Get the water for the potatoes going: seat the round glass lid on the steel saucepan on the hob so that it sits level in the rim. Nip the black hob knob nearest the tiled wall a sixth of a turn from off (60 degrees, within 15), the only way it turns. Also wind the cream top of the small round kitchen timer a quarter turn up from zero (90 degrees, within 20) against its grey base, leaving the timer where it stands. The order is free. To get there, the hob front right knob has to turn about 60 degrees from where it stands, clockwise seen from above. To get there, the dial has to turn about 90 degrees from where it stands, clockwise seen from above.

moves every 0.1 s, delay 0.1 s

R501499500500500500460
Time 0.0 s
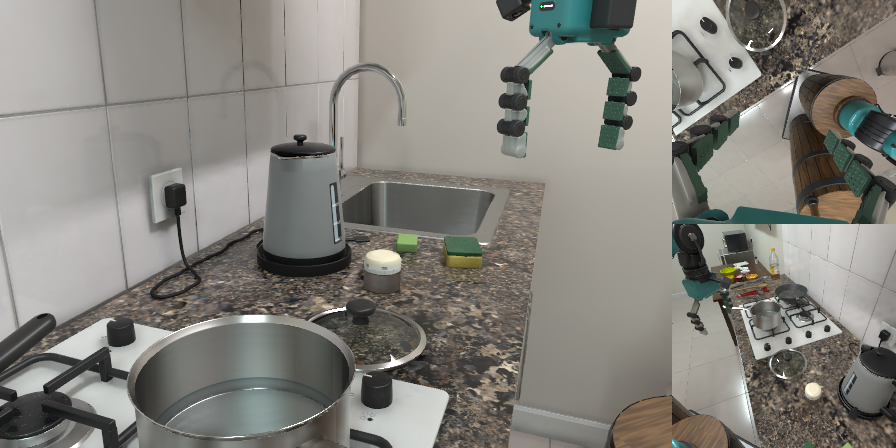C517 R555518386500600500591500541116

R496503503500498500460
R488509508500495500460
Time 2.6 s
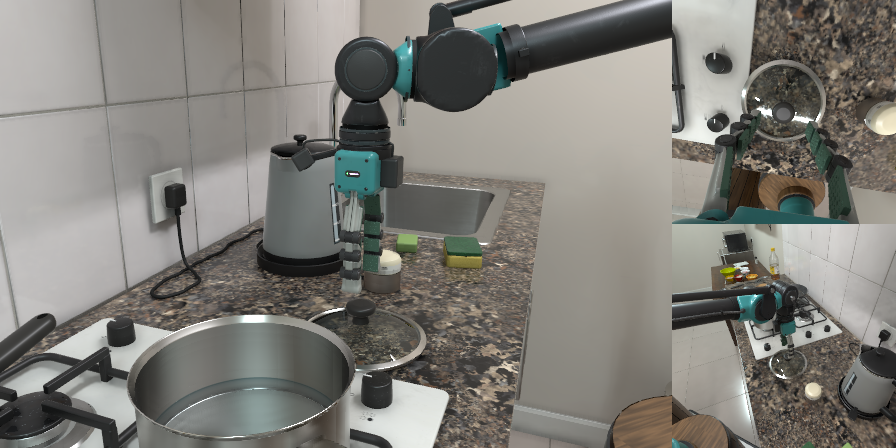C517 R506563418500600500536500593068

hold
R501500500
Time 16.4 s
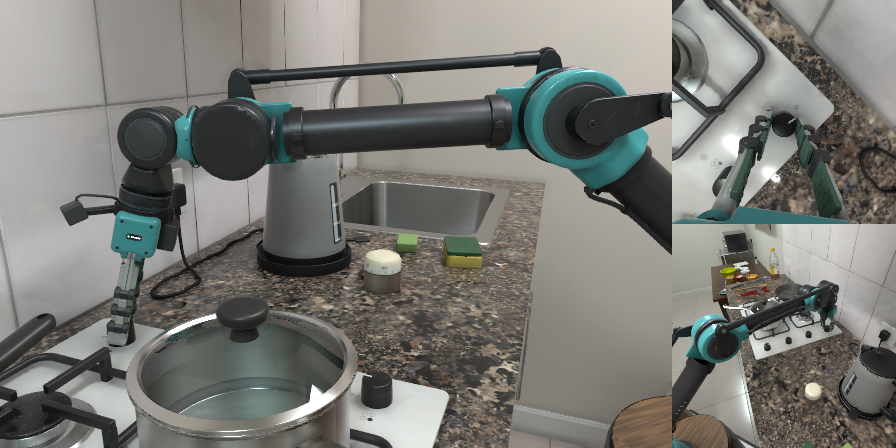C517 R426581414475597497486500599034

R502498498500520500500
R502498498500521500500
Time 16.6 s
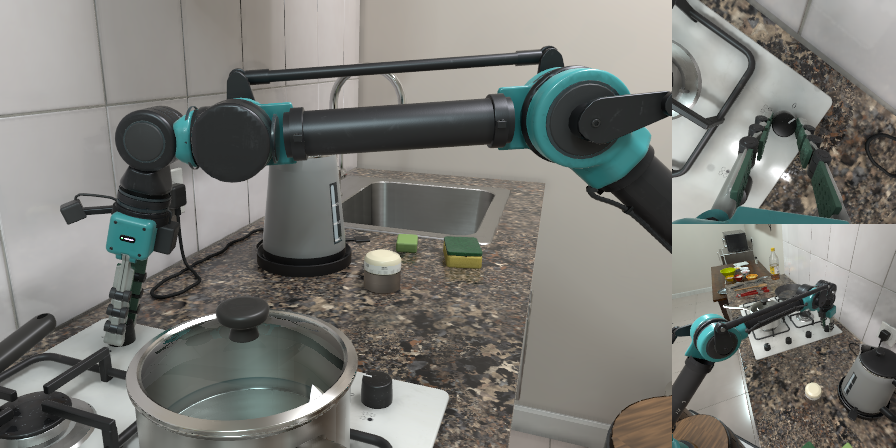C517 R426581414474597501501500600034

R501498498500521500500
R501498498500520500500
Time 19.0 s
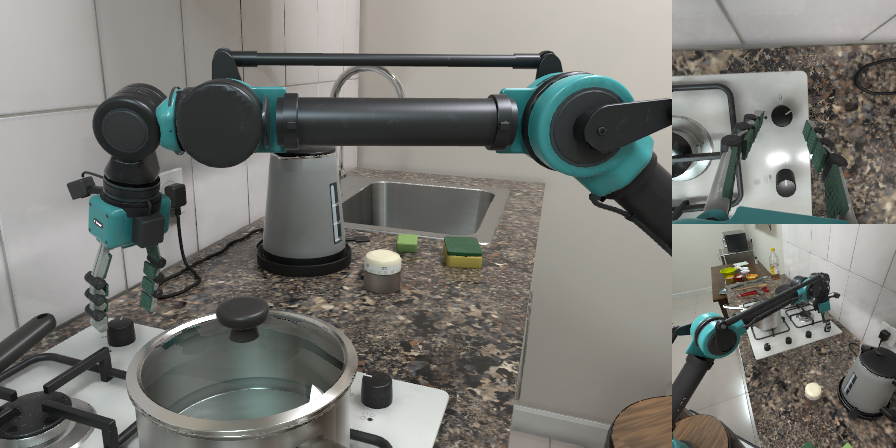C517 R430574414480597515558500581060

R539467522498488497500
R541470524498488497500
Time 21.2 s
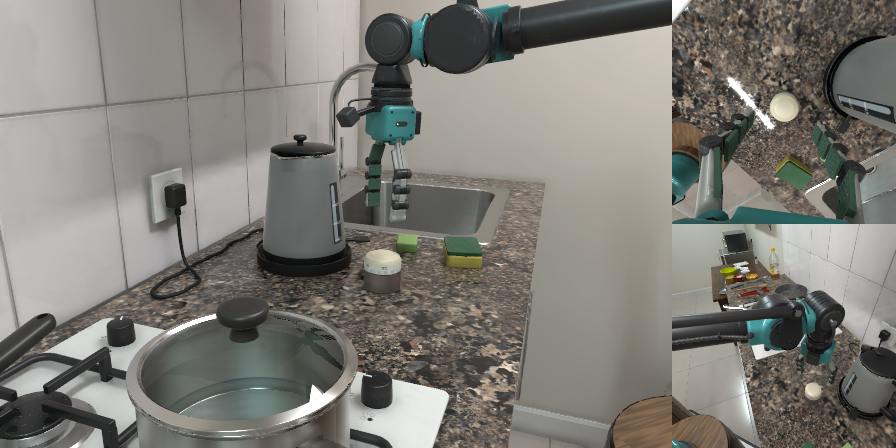C517 R517556465498600499465500594085

R501516500500496499500
R501507499
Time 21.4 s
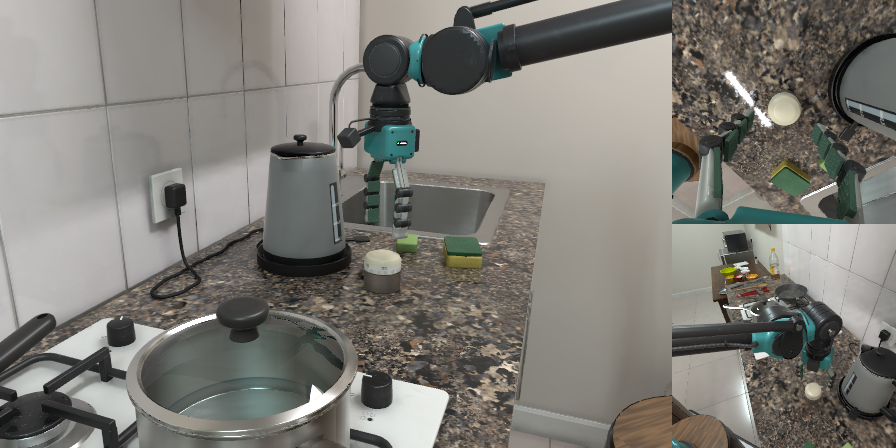C517 R518563465500600500460500591085

hold
hold
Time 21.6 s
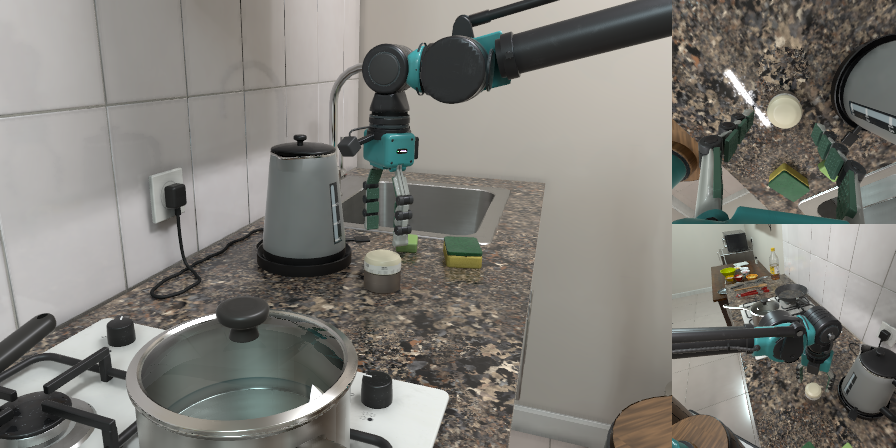C517 R518564465500600500459500591085

hold
hold
R501507500
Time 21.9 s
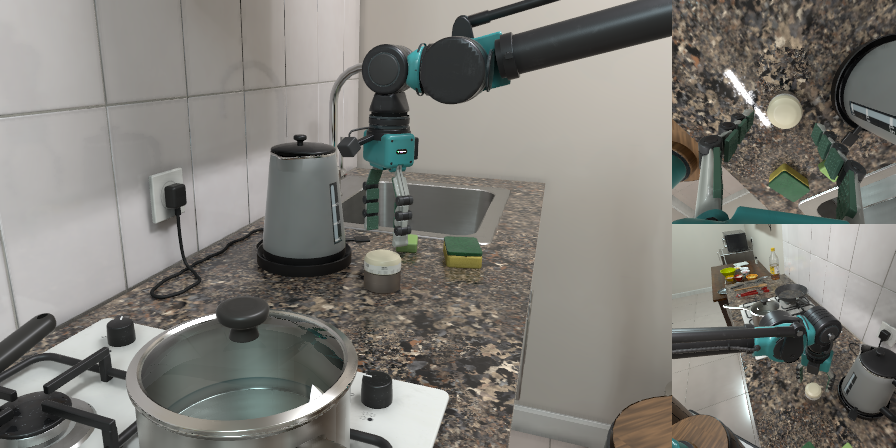C517 R518564465500600500459500591085

R501515500
R500519500
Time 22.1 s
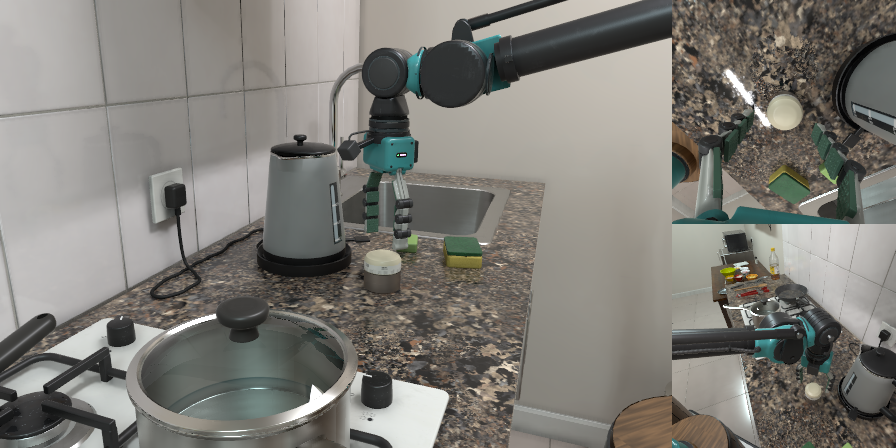C517 R518567465500600500459500591085

R500518499
R501514499
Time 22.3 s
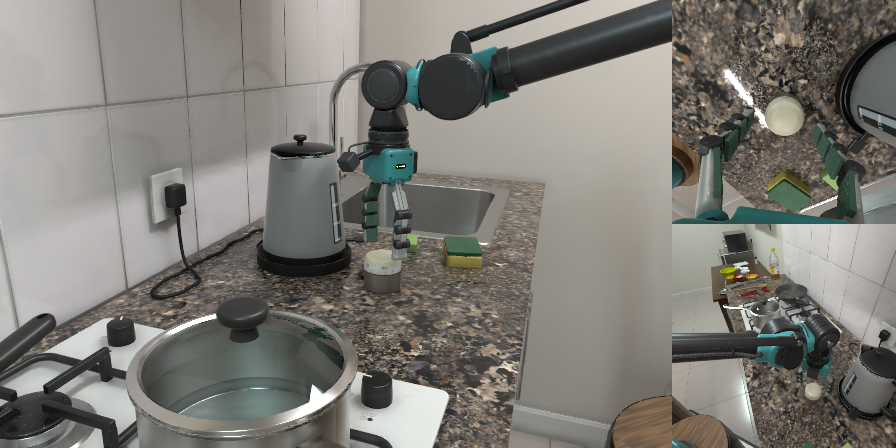C517 R517571465500600500459500591085

R501509500
R501504500
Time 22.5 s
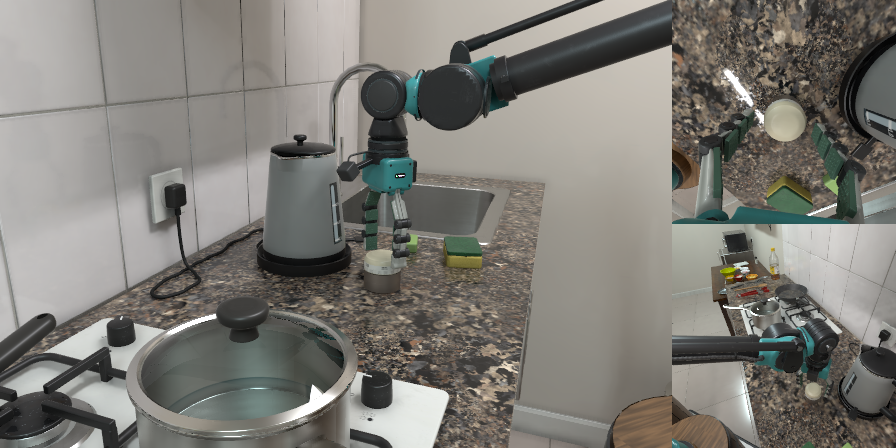C517 R518574465500600500459500591085

hold
hold
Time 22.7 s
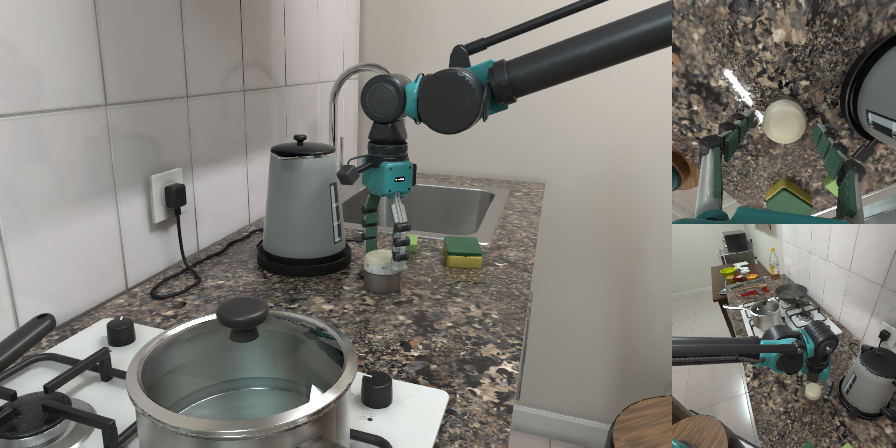C517 R517575465500600500459500591085

R501498500500500500460
R501498500500500500460
R501498500500500500460
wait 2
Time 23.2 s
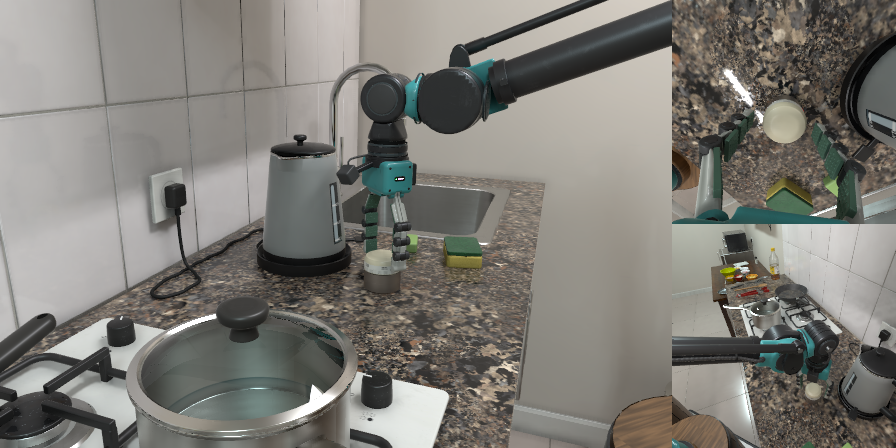C517 R517575465500600500459500591085

R501499499501500500460
R501499499501500500460
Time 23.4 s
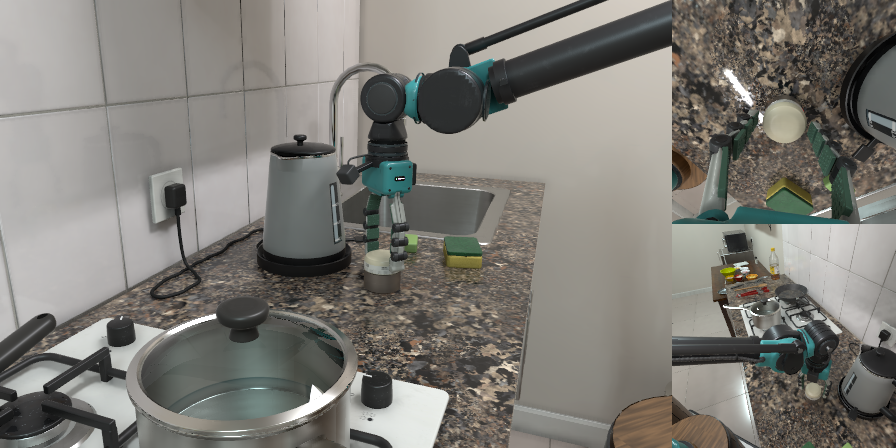C517 R517575465500600500459500591068

R501499499500500500490
R501501500500500500490
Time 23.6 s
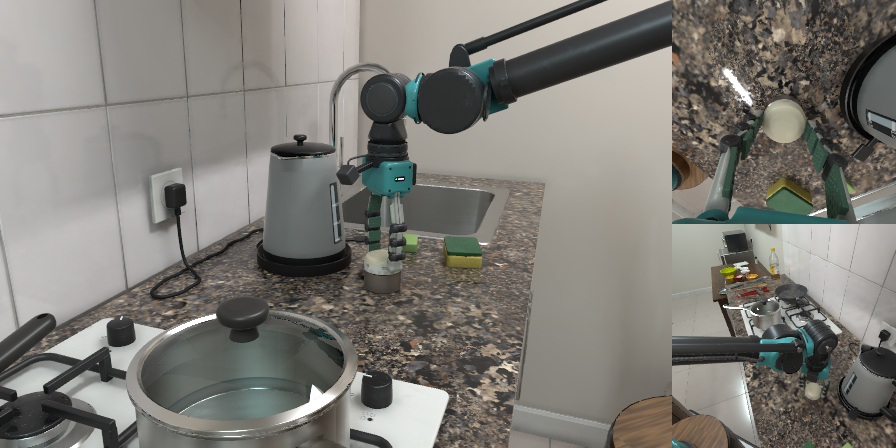C517 R517575465500600501459500591061

R501503500500500500490
R501504500
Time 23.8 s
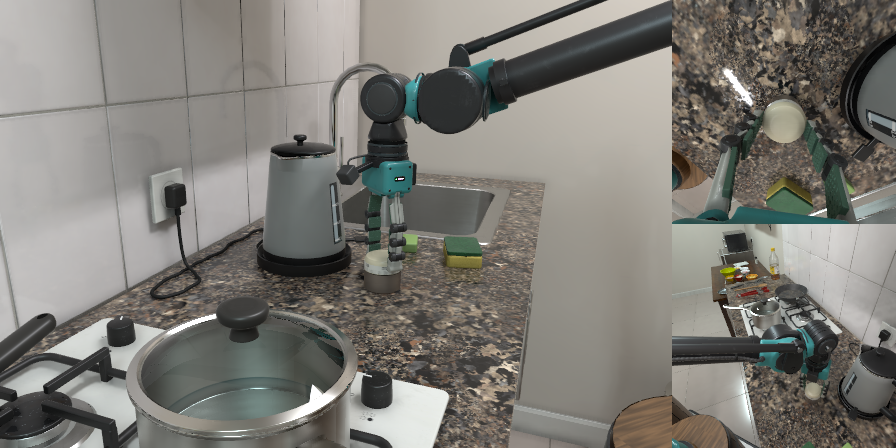C517 R517575465500600500459500591061

hold
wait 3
R501505500500518500500
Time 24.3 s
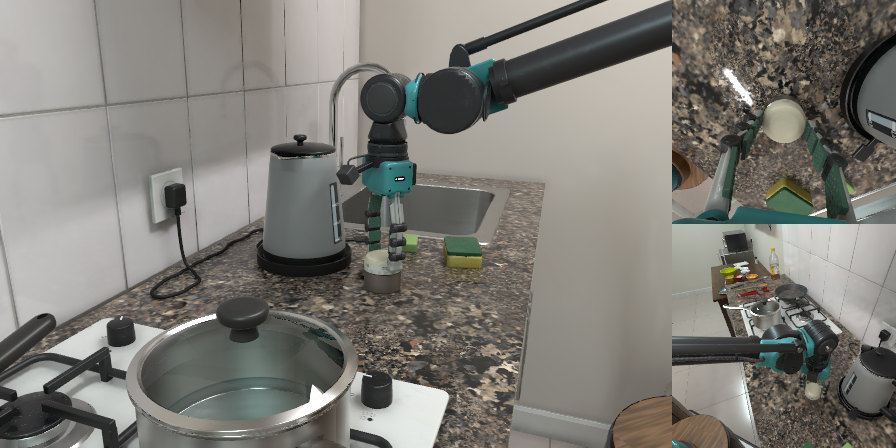C517 R517575465500600500459500591061

R501505500500536500500
R501504500500543500500
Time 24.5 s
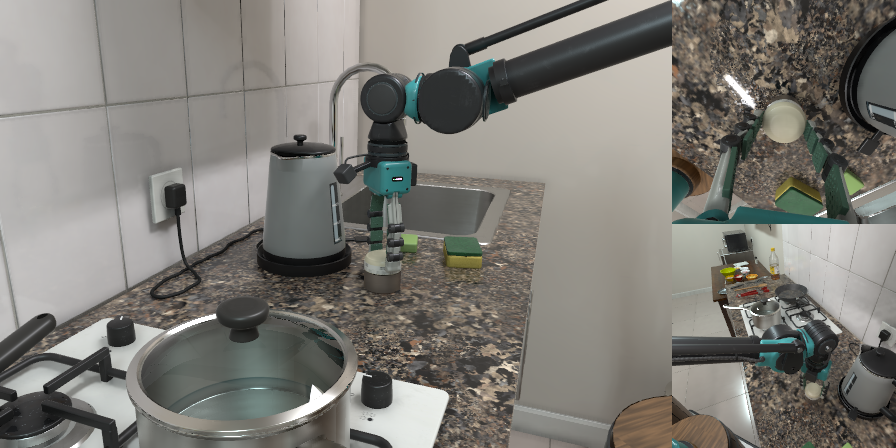C517 R518575465500600500483500599061

R501504500500543500500
R501504500500544500500
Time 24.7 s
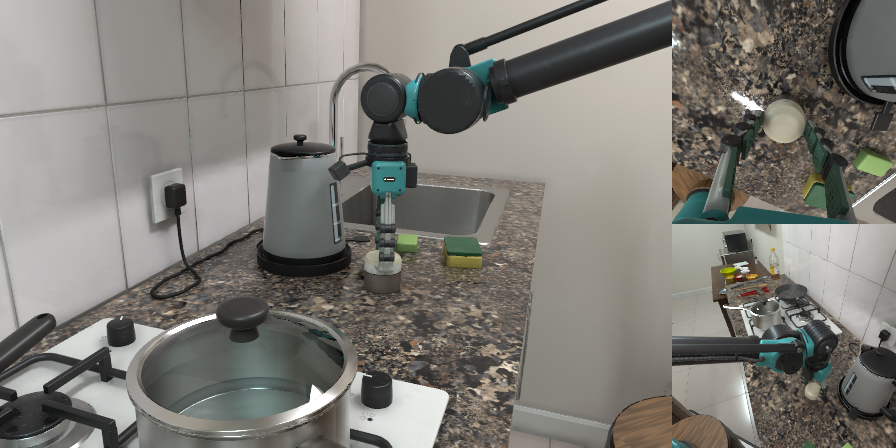C517 R518575465500600500514500599061

R501504500500544500500
R501504501500544500500
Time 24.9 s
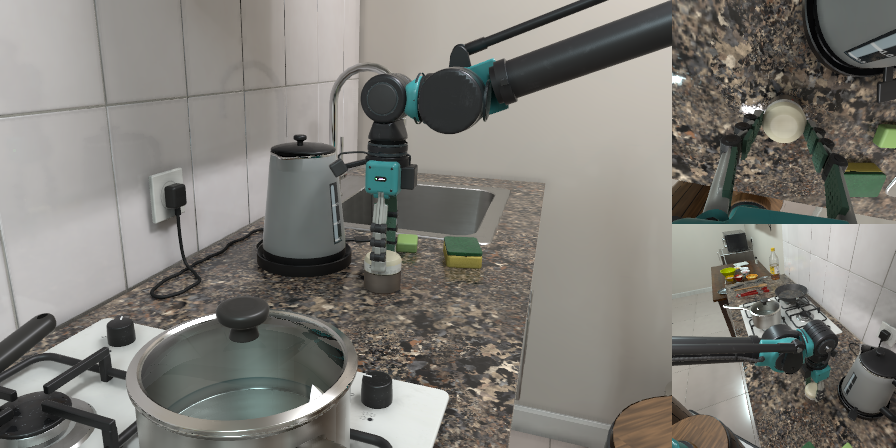C517 R518575465500600500538500593061

R501504501500544500500
R501504501500544500500
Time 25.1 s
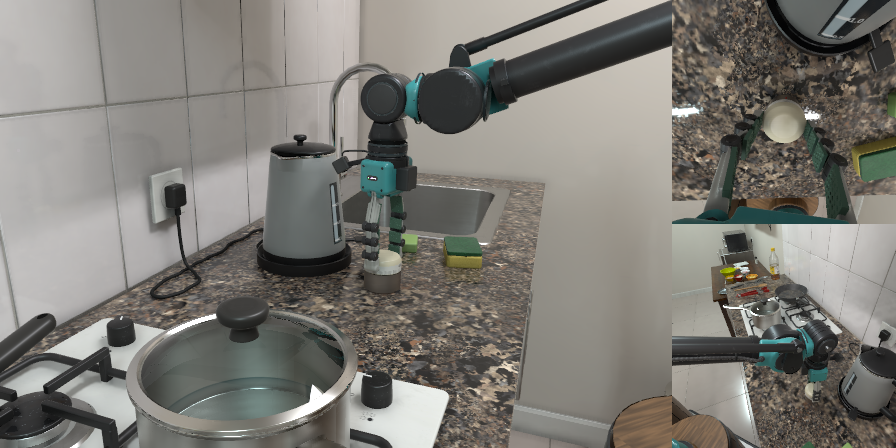C517 R517575465500600500565500576061

R501504501500541500500
R501504501500526500500
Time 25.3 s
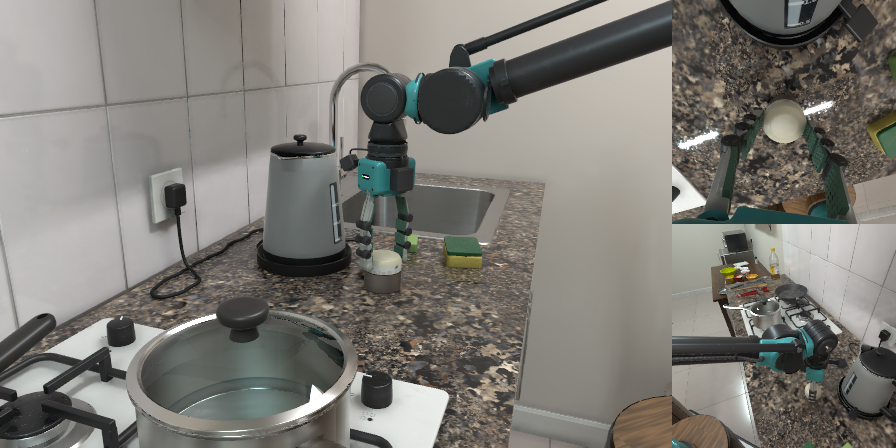C517 R517575465500600500585500552061

R501504501500510500500
hold
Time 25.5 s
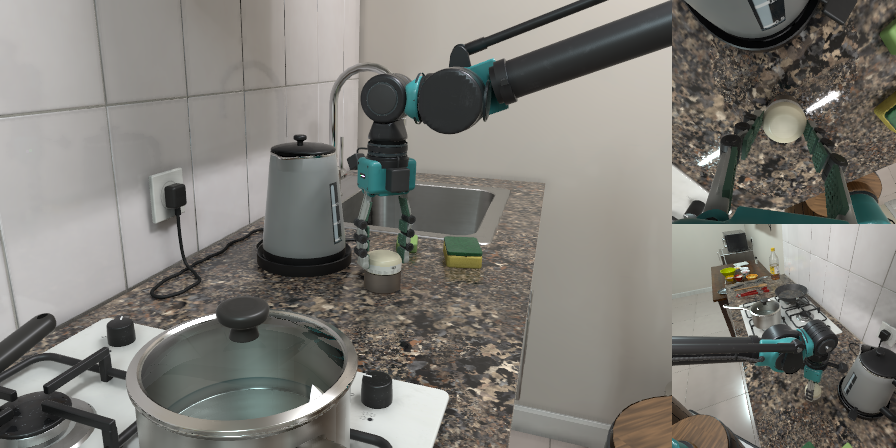C517 R517575465500600500592500539061

hold
R501502501
R501501500500500500525
R501500500
